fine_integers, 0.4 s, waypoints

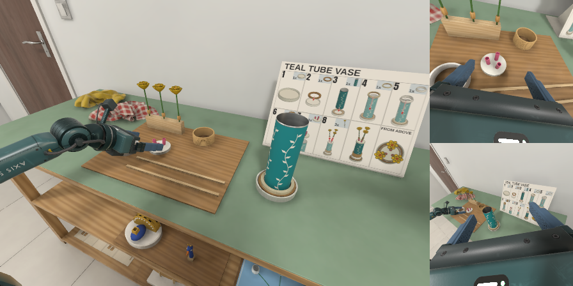R 342 -310 456, 83 48 -29, 51 -86 4, 110. L 555 355 77, 79 -30 -54, -36 -93 0, 105. Base. Head 14 34. Camera 115 22 417, 80 20 -56, 25 -97 0
34155,-30978,45616,-22234,-6566,-16702,11000,55516,35473,7656,25675,-4812,14080,10490,0,0,0,2508,6003

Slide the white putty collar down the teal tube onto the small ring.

34152,-30966,45623,-22238,-6566,-16705,11000,56881,46604,5652,27181,-1256,14874,10490,8,2,0,2505,6002
